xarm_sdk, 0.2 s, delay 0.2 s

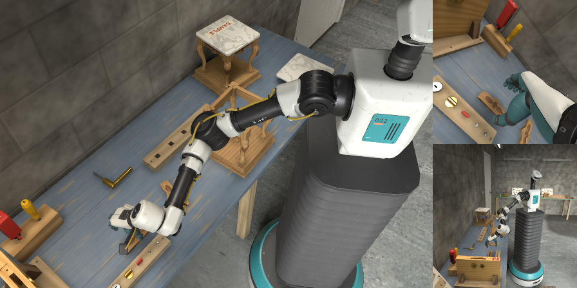R 267 -698 137, -7 2 -100, -30 -95 0, 75, tips 15 2 124, 21 92 126, 4 92 125, -13 92 122, -27 90 109. Base. Camera 751 -346 1268, -61 -8 -79, -14 99 0
arm.set_servo_cartesian([267.2, -698.4, 137.1, -179.8, 4.0, -17.6])
arm.set_gripper_position(663)
arm.move_thumb(14.7, 2.1, 124.4)
arm.move_index(21.1, 91.7, 125.5)
arm.move_middle(3.6, 92.1, 125.5)
arm.move_ring(-12.7, 91.7, 121.9)
arm.move_little(-26.5, 90.1, 108.8)
base.move(0.0, 0.0, 0.0)

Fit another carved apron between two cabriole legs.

arm.set_servo_cartesian([224.0, -702.2, 89.8, -179.8, 0.2, -29.2])
arm.set_gripper_position(666)
arm.move_thumb(14.7, 1.9, 124.4)
arm.move_index(21.1, 92.1, 125.5)
arm.move_middle(3.6, 92.3, 125.5)
arm.move_ring(-12.7, 91.9, 121.9)
arm.move_little(-27.2, 93.4, 107.4)
base.move(-0.1, 0.1, 0.0)
